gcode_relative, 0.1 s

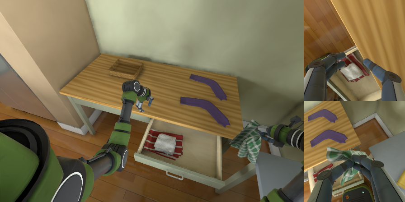R 569 -317 1021, 53 -1 -85, -27 -95 -16, 0, tips 0 -12 144, 12 1 145, -12 2 145. L 663 286 855, 6 -2 -100, 85 -52 6, 43, tips 0 31 145, 12 -29 146, -12 -30 147. Base. Head 21 47. Camera 109 28 1566, 64 24 -73, 36 -93 0

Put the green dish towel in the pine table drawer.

T1 G91 G1 X0.5 Y1.8 Z-6.0 A-0.6 B0.4 C0.5 S0.0
